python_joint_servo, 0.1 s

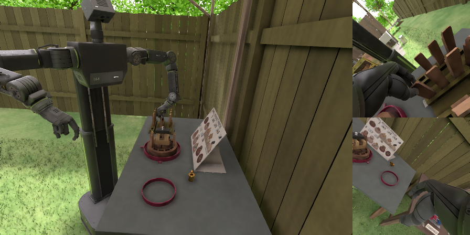R joints 93 90 -104 118 95 -44 -16, 433 -329 370, 0 1 -100, 76 65 1, 50, tips 13 8 105, 20 70 105, 5 71 105, -8 33 55, -17 32 50. L joints -12 91 -54 104 110 -51 -146, 122 423 140, 0 0 -100, 74 67 0, 6, tips 13 -30 105, 20 -49 105, 5 -47 106, -8 -34 56, -18 -33 50. Torso joints 924. Base. Camera 1120 -489 715, -62 68 -39, 72 69 5
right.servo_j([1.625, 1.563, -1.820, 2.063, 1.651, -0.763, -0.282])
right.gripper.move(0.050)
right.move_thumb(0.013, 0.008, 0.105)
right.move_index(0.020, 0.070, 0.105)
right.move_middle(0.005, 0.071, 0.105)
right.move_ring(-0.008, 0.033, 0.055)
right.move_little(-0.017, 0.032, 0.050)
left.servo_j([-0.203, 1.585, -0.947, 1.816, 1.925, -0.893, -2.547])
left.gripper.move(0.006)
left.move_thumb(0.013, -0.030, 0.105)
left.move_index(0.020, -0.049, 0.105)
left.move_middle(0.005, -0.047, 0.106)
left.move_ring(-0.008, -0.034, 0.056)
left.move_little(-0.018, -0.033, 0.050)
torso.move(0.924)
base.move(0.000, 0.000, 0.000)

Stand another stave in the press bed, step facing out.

right.move_thumb(0.012, 0.008, 0.105)
right.move_index(0.020, 0.071, 0.105)
right.move_middle(0.005, 0.070, 0.105)
right.move_little(-0.018, 0.032, 0.049)
left.gripper.move(0.000)
left.move_thumb(0.013, -0.031, 0.105)
left.move_index(0.020, -0.046, 0.105)
left.move_middle(0.005, -0.046, 0.105)
left.move_ring(-0.009, -0.034, 0.055)
left.move_little(-0.018, -0.032, 0.050)
